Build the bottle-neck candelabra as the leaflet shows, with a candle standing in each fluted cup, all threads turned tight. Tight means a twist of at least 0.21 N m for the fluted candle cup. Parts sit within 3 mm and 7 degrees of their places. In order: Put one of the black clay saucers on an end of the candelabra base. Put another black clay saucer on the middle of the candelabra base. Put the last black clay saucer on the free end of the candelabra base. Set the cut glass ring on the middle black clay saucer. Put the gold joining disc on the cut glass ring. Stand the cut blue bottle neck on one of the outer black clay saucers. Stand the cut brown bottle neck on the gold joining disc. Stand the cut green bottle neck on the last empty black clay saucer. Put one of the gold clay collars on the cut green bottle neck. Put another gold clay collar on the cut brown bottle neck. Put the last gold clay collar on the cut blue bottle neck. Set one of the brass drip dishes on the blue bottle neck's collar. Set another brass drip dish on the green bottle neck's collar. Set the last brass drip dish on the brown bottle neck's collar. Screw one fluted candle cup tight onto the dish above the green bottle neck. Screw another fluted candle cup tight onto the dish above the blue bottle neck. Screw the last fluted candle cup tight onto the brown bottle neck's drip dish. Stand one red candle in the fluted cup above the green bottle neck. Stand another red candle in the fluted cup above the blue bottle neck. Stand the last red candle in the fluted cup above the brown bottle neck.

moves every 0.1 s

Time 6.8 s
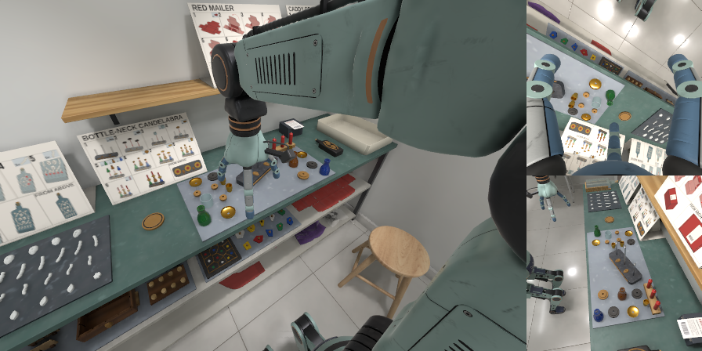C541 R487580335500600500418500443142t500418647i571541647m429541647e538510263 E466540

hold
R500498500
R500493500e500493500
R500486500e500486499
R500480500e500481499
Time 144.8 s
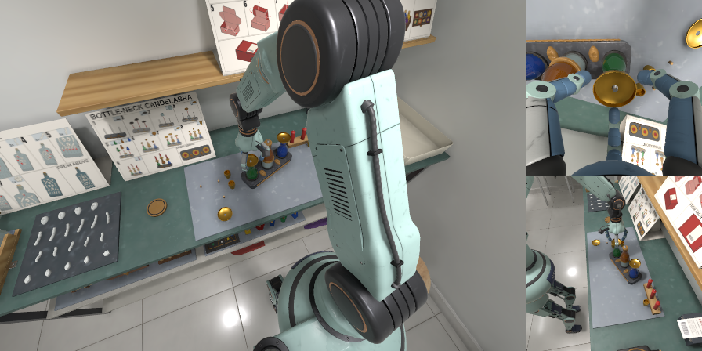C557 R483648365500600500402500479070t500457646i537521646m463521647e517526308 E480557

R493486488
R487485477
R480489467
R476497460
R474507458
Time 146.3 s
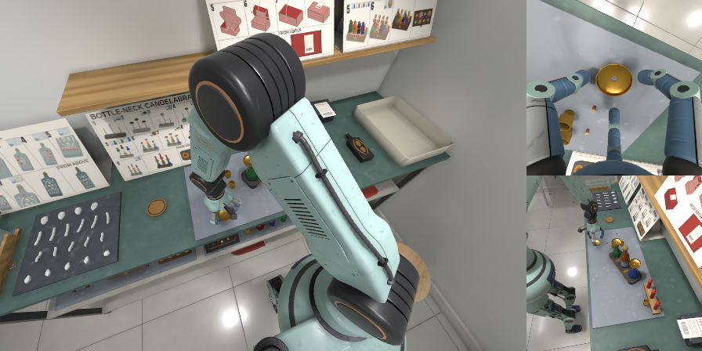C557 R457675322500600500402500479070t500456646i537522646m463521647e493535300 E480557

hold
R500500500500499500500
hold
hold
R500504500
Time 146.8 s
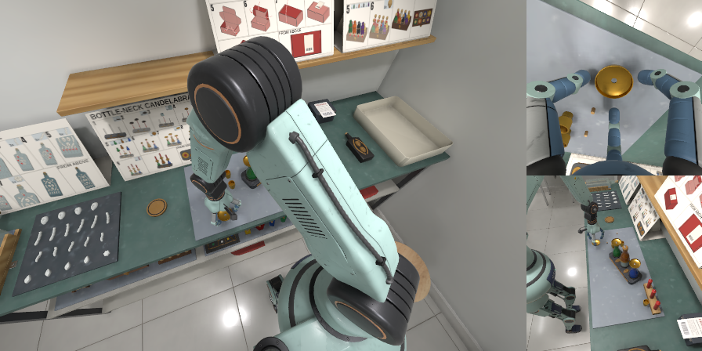C557 R457676322500600500402500478070t500456646i537522646m463521647e492535301 E480557

R500510500t500503500i497498500m503498500
R500513501t500505500i496498500m504498500
R500512501i496498500m504498500
R500508500t500504500i496498500m504498500
Rt500504500i496498500m504498500
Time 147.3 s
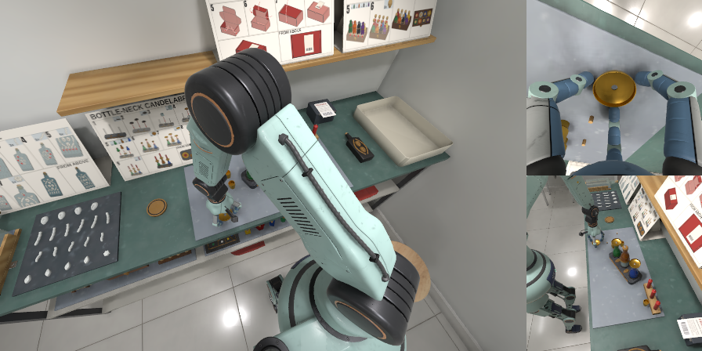C557 R457682322500600500402500478061t500461646i534520646m467519647e490539303 E480557

Rt500504500i496498500m504498500
Rt500504500i496498500m504498500
Rt500499500i501500500m504497500
Rt500503500i496497499m505497499
Rt500508498i489493497m511494497
Rt500514496i482490494m517491494
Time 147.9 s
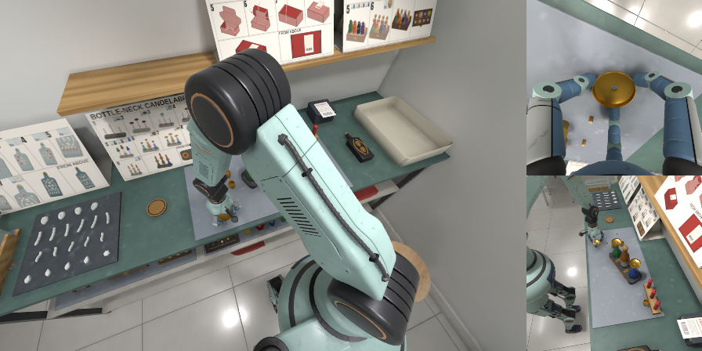C557 R457682322500600500402500478055t500464646i531518646m470517647e489539303 E480557

Rm517490494
hold
Ri484490494
R501496501
R502490502m516491494
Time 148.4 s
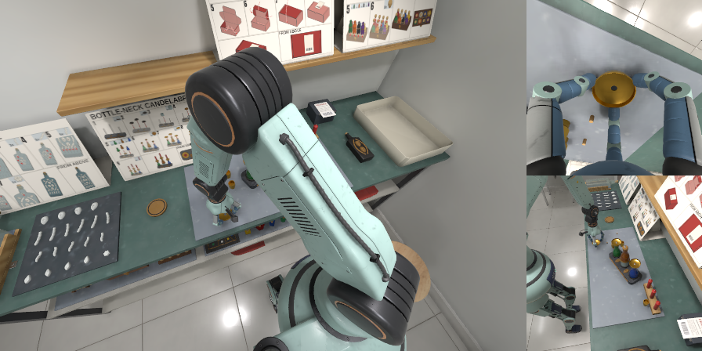C557 R457681322500600500402500478053t500465646i530518646m470517646e490539303 E480557

R506480506
R510470512
R515464517
R518460521
R518458523
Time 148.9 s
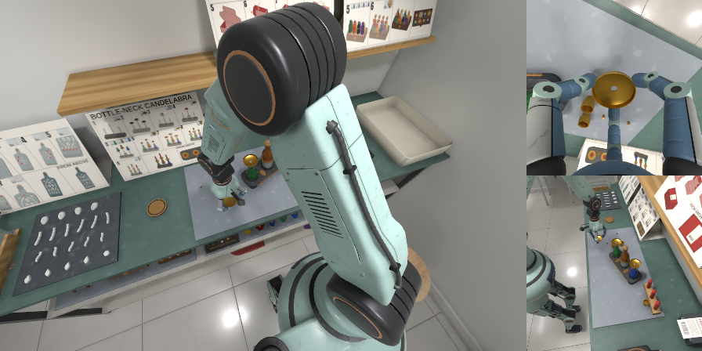C557 R464662331499600500402499478052t500465646i530517646m471516646e502528300 E480557

R517459524
R517460525
R519461527
R521466530
R523470533
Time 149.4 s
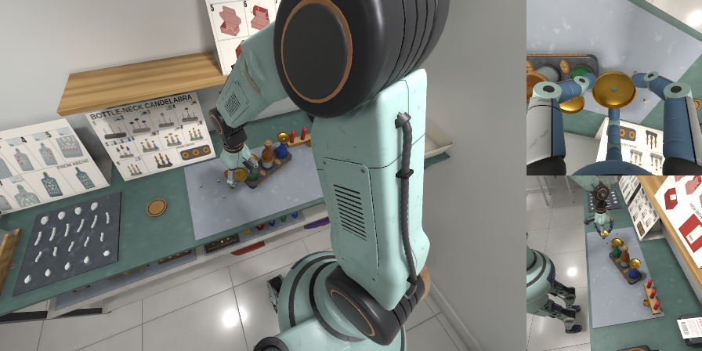C557 R475642346499600500402499478052t500465646i530517646m471516646e515519296 E480557

R525475536
R527479537
R529483538
R530487539
R530491539
